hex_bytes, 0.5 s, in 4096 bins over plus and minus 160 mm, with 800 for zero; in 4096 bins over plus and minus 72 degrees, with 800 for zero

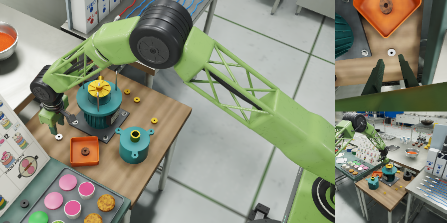R -257 1128 770, 0 100 -1, -34 0 -94, 36. Base. Camera 1190, 10 78 62, 99 -12 0

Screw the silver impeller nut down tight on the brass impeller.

7F98109938088017D3A68800800800
